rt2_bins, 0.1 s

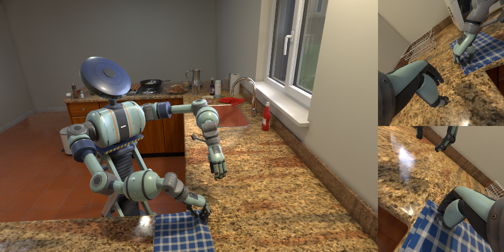R 719 -50 21, 2 1 -100, 65 76 2, 10, tips 17 41 119, 21 62 123, 4 69 123, -13 70 121. L 681 120 126, 3 -2 -100, -86 50 -3, 39, tips 15 -20 124, 21 -74 125, 4 -74 125, -12 -75 122. Camera 1242 -621 771, -64 66 -39, 73 68 -3

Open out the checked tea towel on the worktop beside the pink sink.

0 128 128 128 128 128 128 170 127 117 131 128 134 129 128 131 129 128 130 128 128 128 128 128 128 128 149 128 128 128 128 128 128 128 128 128 128 128 128
